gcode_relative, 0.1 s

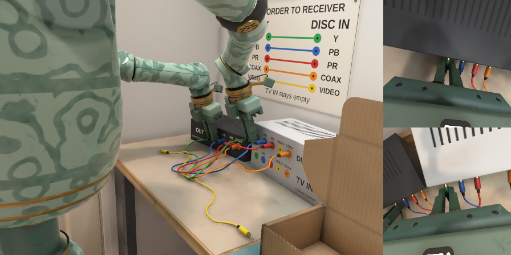R 585 -19 104, 30 -11 -95, -34 -94 0, 10. L 619 159 54, 32 -4 -95, -13 -99 0, 11. Base. Camera -149 -567 384, 65 70 -28, 73 -68 1

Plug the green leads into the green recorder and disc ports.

T1 G91 G1 X1.3 Y-0.1 Z0.1 A0.0 B0.0 C0.0 S0.1
T2 G91 G1 X1.4 Y-0.6 Z0.5 A0.0 B0.0 C0.0 S0.0
